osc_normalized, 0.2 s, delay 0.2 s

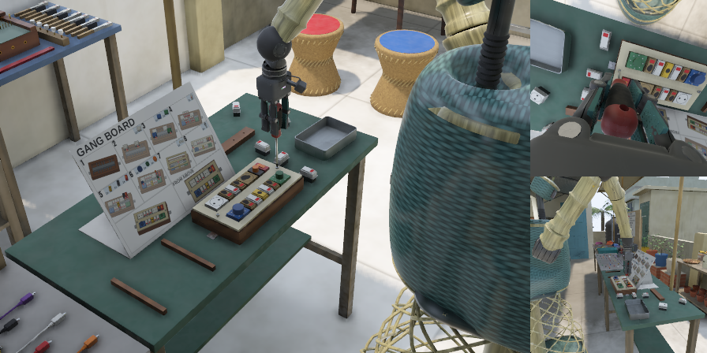R 592 -184 991, 0 0 -100, 17 98 0, 29. Base. Camera -110 1146 1905, 39 -71 -59, -88 -47 -2

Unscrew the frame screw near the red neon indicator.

[-0.007, 0.000, 0.001, -0.006, -0.004, 0.666, 1.00, 0.000, 0.000, 0.000]
